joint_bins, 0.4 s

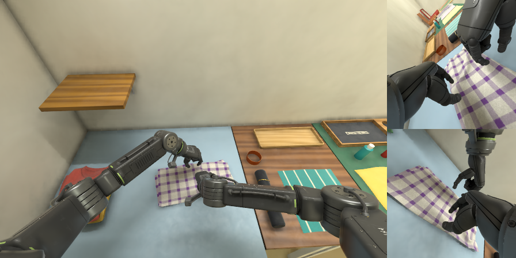R joints 51 25 -95 104 13 -67 77, 438 9 62, 0 0 -100, 95 31 1, 13, tips 13 21 104, 13 58 106, 5 37 62, -8 34 56, -18 33 51. L joints 40 20 -52 71 66 -58 -44, 540 45 63, 0 0 -100, -31 95 0, 17, tips 13 -19 104, 13 -60 105, 5 -36 62, -9 -33 56, -18 -33 50. Torso joints 834. Base. Camera 135 8 706, 69 6 -72, 9 -100 0

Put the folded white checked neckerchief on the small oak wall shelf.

128 127 124 123 126 132 131 43 128 128 128 128 128 128 128 128 128 128 128 128 128 128 128 127 126 128 122 129 131 123 53 128 128 128 128 128 128 128 128 128 128 128 128 128 128 128 128 128 128 128
